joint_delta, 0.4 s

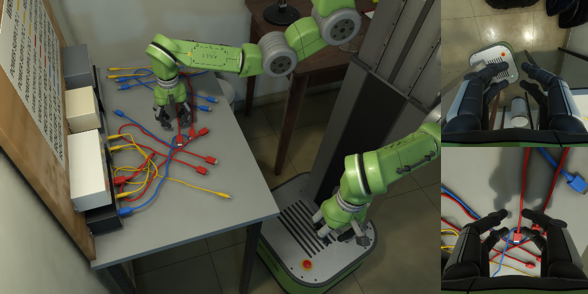R joints 24 -25 69 60 132 131 -53, 423 -350 41, 0 0 -100, -95 32 0, 22, tips 19 -19 146, 18 19 146, -18 19 146, -18 -19 146. L joints 0 -62 64 104 131 133 -70, 278 198 51, 0 0 -100, 94 -35 0, 20, tips 18 18 147, 18 -18 147, -18 -18 147, -18 18 147. Torso joints 696. Base. Camera 708 364 841, -34 -53 -78, -84 54 0

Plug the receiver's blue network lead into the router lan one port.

R412493480509388504662482t500511496i500486495m500486495r500515495 L500500500500500500500501t500499500i500499501m500500500r500501500 B500500500
